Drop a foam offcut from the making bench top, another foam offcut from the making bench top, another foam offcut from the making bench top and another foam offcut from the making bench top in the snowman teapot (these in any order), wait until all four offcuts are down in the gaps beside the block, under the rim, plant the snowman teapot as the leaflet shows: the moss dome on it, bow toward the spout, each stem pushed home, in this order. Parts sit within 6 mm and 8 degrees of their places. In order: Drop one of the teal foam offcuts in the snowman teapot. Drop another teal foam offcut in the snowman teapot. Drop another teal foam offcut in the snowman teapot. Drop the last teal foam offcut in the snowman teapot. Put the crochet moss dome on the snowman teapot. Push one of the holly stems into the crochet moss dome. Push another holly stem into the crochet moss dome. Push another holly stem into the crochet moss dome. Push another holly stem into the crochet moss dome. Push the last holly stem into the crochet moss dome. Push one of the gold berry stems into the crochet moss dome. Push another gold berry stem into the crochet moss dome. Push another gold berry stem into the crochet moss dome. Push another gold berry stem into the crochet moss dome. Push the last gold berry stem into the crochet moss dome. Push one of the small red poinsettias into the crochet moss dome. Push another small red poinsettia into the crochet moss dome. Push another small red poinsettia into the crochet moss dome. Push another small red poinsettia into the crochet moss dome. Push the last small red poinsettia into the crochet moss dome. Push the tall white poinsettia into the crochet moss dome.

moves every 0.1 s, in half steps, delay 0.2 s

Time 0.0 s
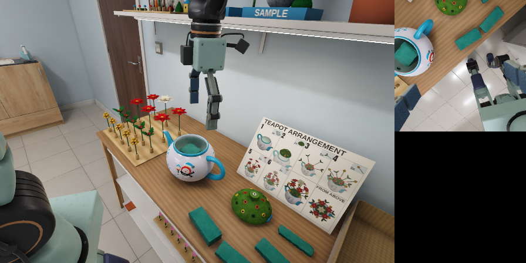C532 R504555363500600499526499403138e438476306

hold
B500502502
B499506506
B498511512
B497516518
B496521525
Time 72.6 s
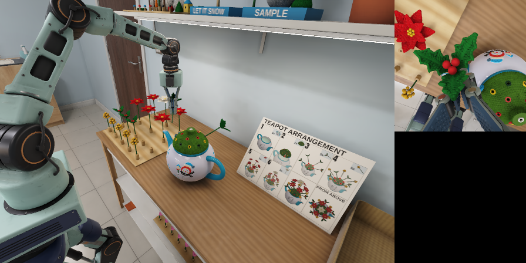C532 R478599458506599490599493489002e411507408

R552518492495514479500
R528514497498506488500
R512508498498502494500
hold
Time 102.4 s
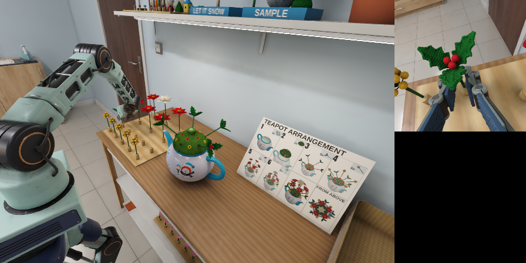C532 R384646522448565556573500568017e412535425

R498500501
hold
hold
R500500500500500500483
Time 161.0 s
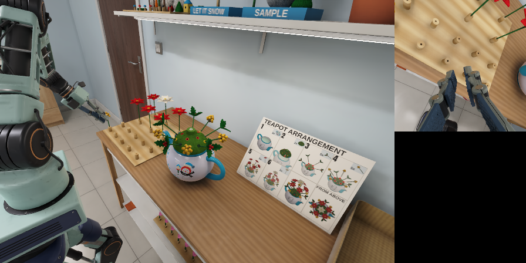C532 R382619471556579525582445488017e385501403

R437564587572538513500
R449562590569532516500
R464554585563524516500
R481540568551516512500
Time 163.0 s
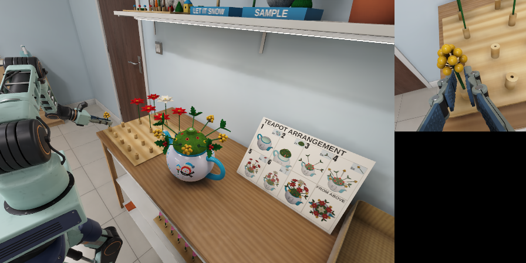C532 R368647510563553557567500426017e356546418

hold
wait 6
R499500498500500500483
hold
R498500501
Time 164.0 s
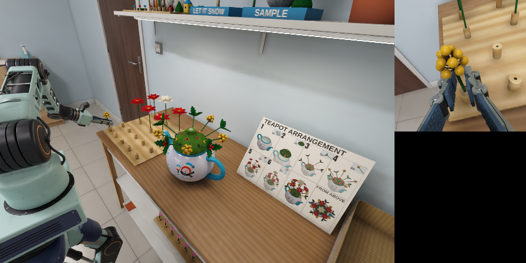C532 R369648511562553557567500426017e357547419

hold
hold
hold
R500492500
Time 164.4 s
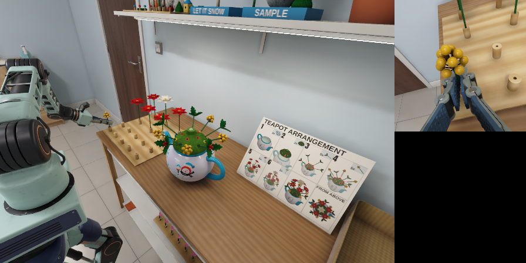C532 R369648511563553557567500426003e356547419

R500476500
R500450500e514460497
R500422500
R500416500
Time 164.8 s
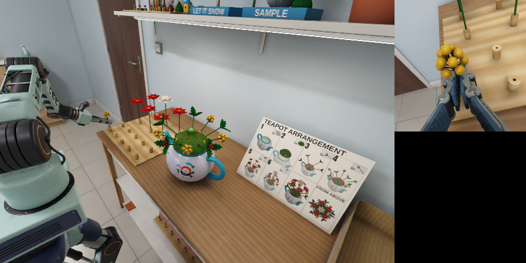C532 R369646511563553557568500426002e357545418

R500432500
R501460502
R501484502
R500496500
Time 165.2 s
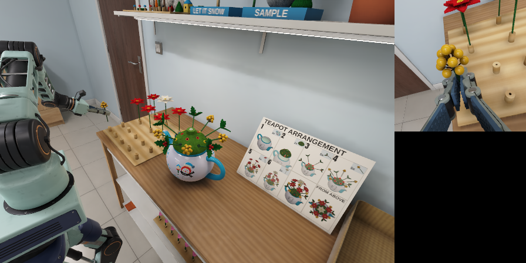C532 R369629511562553557568501426002e360533416

hold
hold
R514496493495498498500
R532492483487494498500
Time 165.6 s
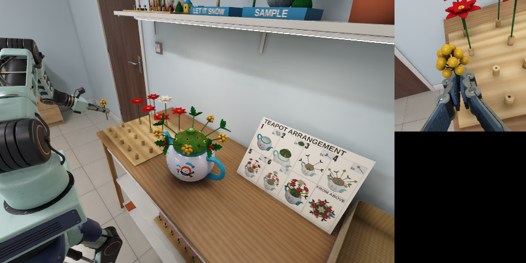C532 R369627511563553557567500426002e360531416

R555486470478490497500
R577482461469486496500
R595478450461482497500
R611472441454478497500
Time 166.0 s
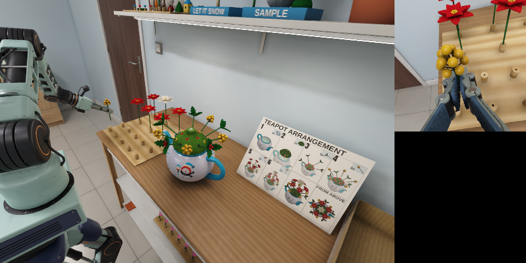C532 R378625506560558554572490431002e365524414

R618470436453476499500
R618472438454474501500
R615474441454472503500
R615474441457472504500
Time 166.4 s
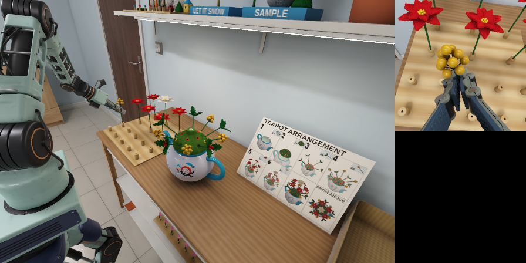C532 R402619492553574542582469452002e384506408

R618472438458470508500
R618472438461468509500
R619474440462466513500
R618476442464464517500
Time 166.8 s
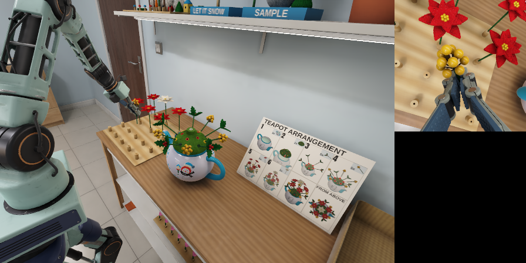C532 R427613478541587528591463483002e406494397

R621474441464462519500e609504449
R617476440468460524500
R617480440470458529500
R615482441471454533500
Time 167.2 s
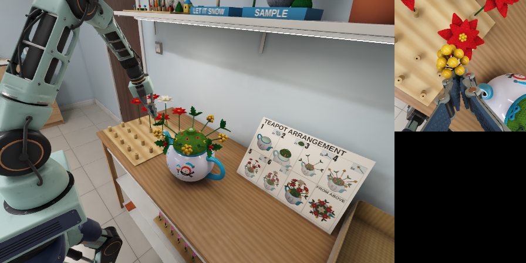C532 R453608465523597512595475518002e428492385

R601488448474456534500
R580492455480460534500
R553498469486470528500
R530502483493482517500
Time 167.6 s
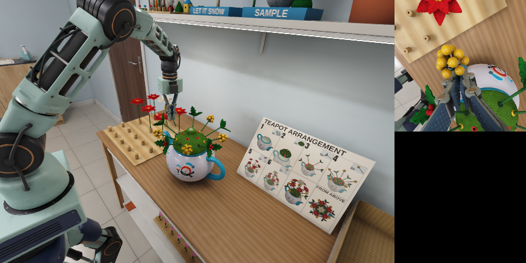C532 R475604453496600495586505550002e450501378

R513502494496490508500
hold
hold
hold
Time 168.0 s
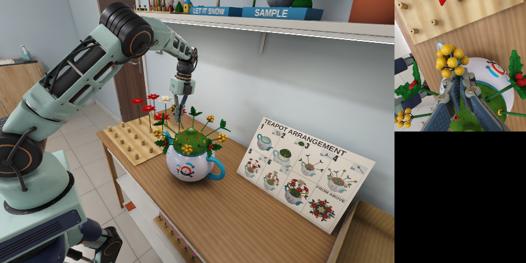C532 R481604449485598490578518560002e459510378

hold
hold
R503500501
hold
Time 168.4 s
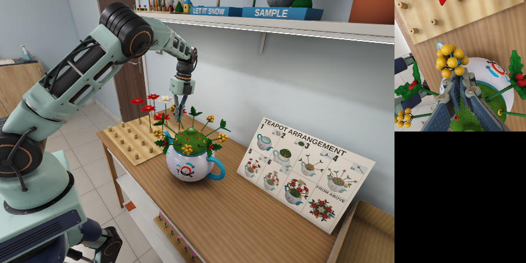C532 R481604449486598490578518560002e459510379

hold
hold
R497506503
R495512504
R497512503497500499500
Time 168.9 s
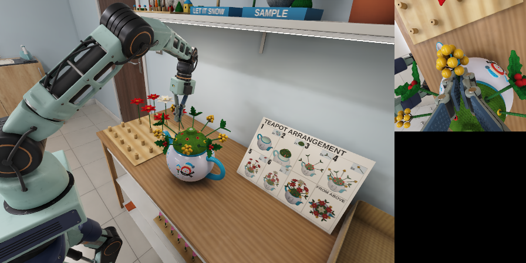C532 R481604449486598490578518560002e459510379

R499506503
R501506497
R506506492
R506504492
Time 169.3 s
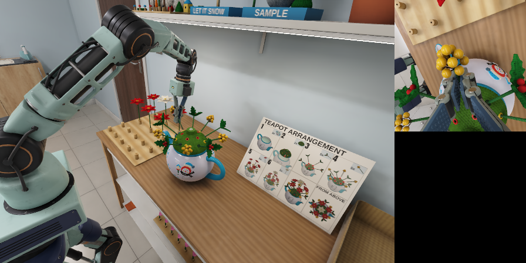C532 R480606450486598489578518560002e459511380

R504504494
hold
R503502497
R503502497
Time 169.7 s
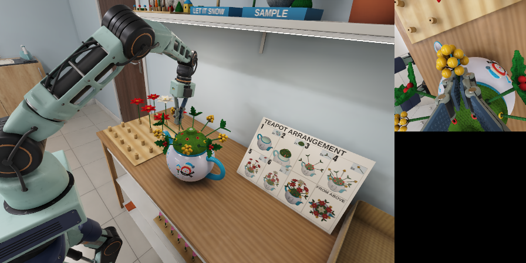C532 R481607449486598489578518560002e459511379

R502504495
R505508490
R510510486
R511510483
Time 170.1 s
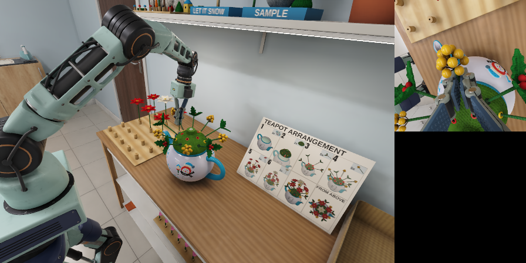C532 R482608448486598489578518560002e460511379

R511512483
R508510487
R506506492
hold
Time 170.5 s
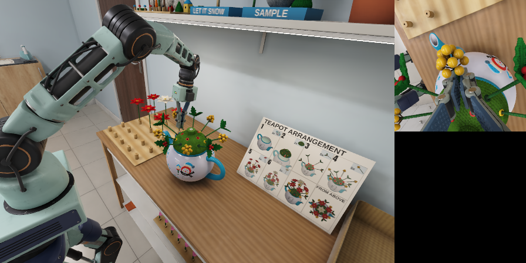C532 R484610444486598489578518560002e461511377

hold
R500500500
hold
R500500500500500500511
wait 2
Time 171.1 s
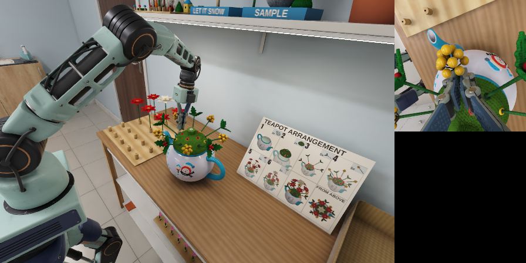C532 R485611443486598489578518560002e461511376

hold
R500498500
R500492500
R503480501
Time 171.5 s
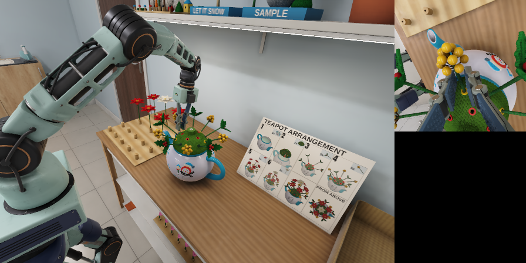C532 R485611443486598489578518560017e461511376

R504464505
R505448507502502499500
R499436515506508494500
R491430524513516487500
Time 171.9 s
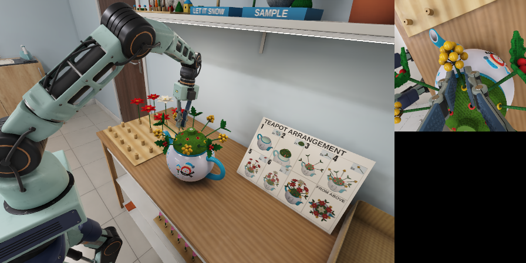C532 R485607444486598489578518560017e460509376

R470434536520528478500e447438470
R451442547527540474500
R426460555531548474500
R409480561534552476500
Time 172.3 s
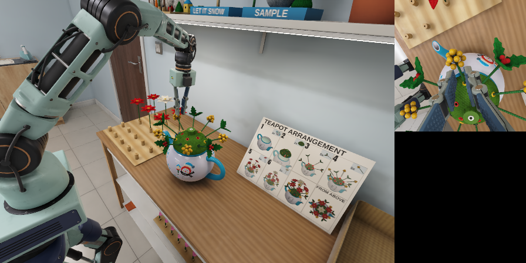C532 R483592449495600500586504550017e452499372

R397500563534552482500
R394516560531550487500
R392530561529546492500
R394540560527542497500
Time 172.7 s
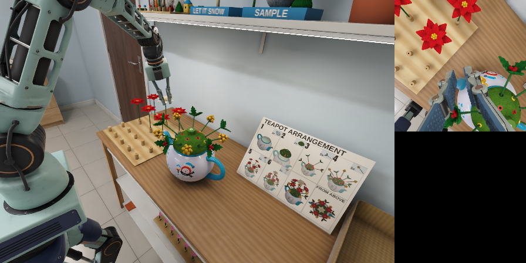C532 R464587462518596521597479513017e431486369

R396548559523538500500
R397554563522536501500
R402558566522536501500e451534578
R405562569522534501500
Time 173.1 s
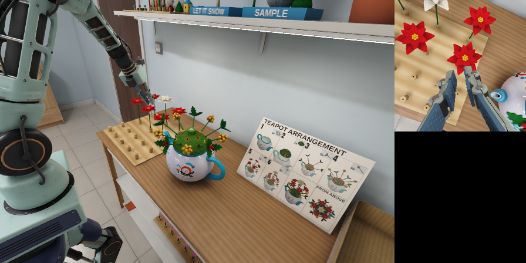C532 R441595476531589532594476477017e417486379

R415566572522530503500
R421570576522528503500
R429570584522528501500
R440572590522526501500
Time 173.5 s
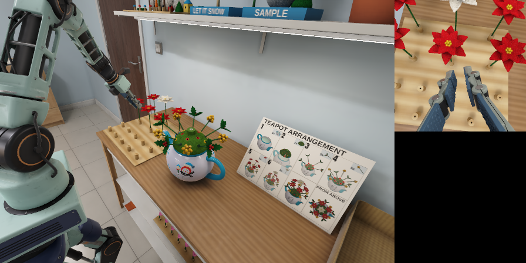C532 R421609491539584537585482451017e406495397

R457570595522522501500
R469568600522518501500
R480562596519514500500e469606557
R492548581516510499500e481594543
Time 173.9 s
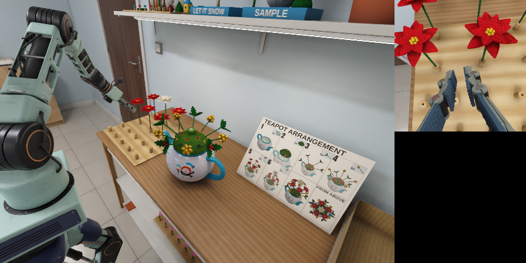C532 R408624510546579541574491433017e392514415

R500534561515508499500e487574530
R505522539510504499500
R507510519
hold
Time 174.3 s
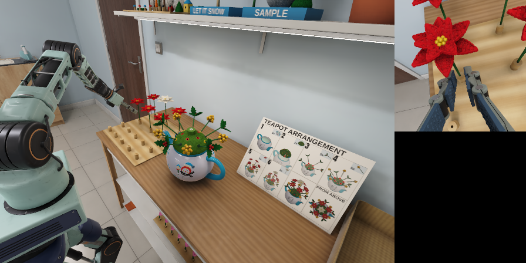C532 R404635528551573546568499426017e387535425

hold
hold
R505504502
R508510506
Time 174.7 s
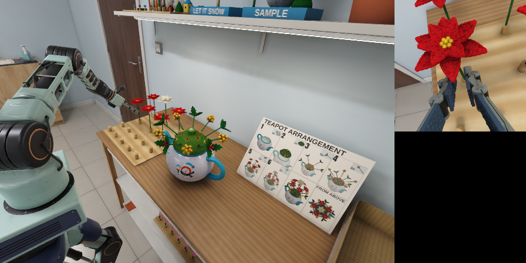C532 R405636531551572547568500426017e387538426

R512520511
R516526516
R519528517
R519528517
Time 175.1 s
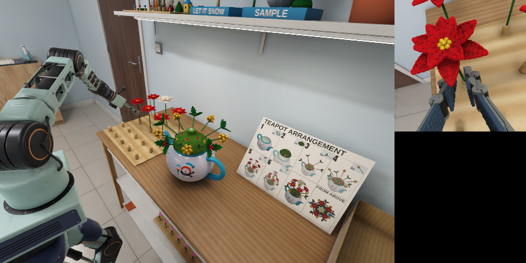C532 R406639532551572547568500426017e387541427

R515522512
R509514507
hold
R501500502
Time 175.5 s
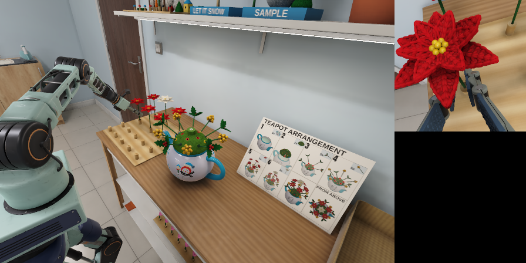C532 R410644535551572547567500426017e389548429

hold
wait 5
R499500498500500500483
hold
R498498501
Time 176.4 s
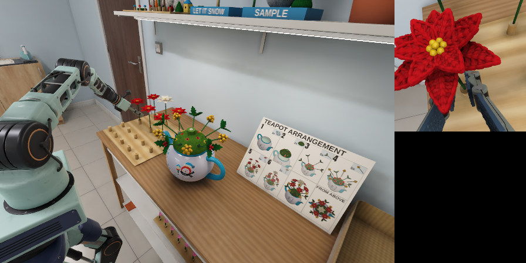C532 R410645536551572547568500426017e389549429

hold
R500500500
hold
R500492500
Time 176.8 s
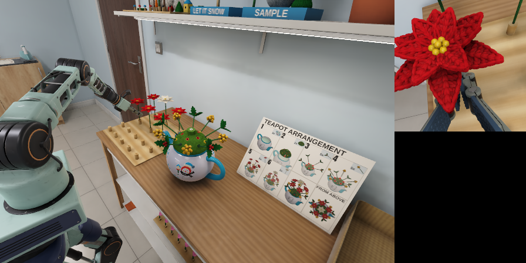C532 R410645536551572547568500426003e389548429

R500476500
R500448500
R500422500
R500416500
